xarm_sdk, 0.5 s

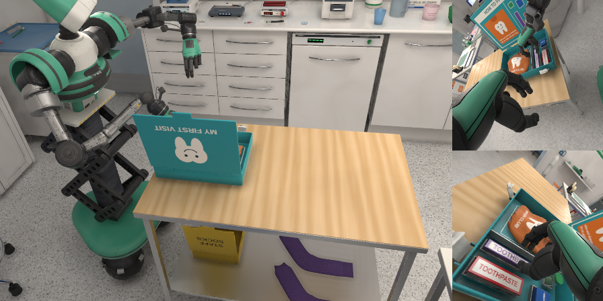R 507 -37 879, 12 3 -99, 98 15 12, 28, tips 15 26 124, 24 68 125, 6 68 125, -10 41 62, -22 40 56. L 412 237 1018, -1 0 -100, -46 89 1, 40, tips 15 -19 124, 24 -74 126, 7 -74 125, -10 -40 66, -21 -39 59. Base. Camera 1124 -1085 1739, -31 72 -62, 93 35 -6
right.set_servo_cartesian([506.7, -36.9, 879.1, 173.1, -0.5, 98.6])
right.set_gripper_position(247)
right.move_thumb(14.5, 25.5, 124.1)
right.move_index(23.9, 68.2, 125.0)
right.move_middle(6.1, 68.5, 125.1)
right.move_ring(-9.9, 41.1, 62.5)
right.move_little(-21.8, 39.7, 55.8)
left.set_servo_cartesian([412.1, 237.1, 1018.2, 179.6, -0.6, -152.7])
left.set_gripper_position(354)
left.move_thumb(15.0, -19.2, 124.1)
left.move_index(23.7, -74.0, 125.6)
left.move_middle(6.6, -74.5, 125.2)
left.move_ring(-10.1, -40.3, 65.9)
left.move_little(-21.3, -38.9, 59.1)
base.move(0.0, 0.0, 0.0)

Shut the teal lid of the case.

right.set_servo_cartesian([505.5, -37.7, 893.6, 173.2, -0.5, 98.6])
right.set_gripper_position(265)
right.move_thumb(14.6, 23.9, 124.1)
right.move_index(24.1, 68.5, 125.0)
right.move_middle(6.1, 68.8, 125.1)
right.move_ring(-9.9, 40.2, 65.6)
right.move_little(-21.7, 39.7, 58.6)
left.set_servo_cartesian([412.1, 237.0, 1018.2, 179.6, -0.6, -152.7])
left.move_thumb(15.1, -19.5, 124.9)
left.move_index(23.7, -73.7, 125.5)
left.move_middle(6.6, -74.5, 125.1)
left.move_ring(-10.2, -40.4, 66.0)
left.move_little(-21.5, -39.3, 58.4)
base.move(0.1, -0.2, 0.0)
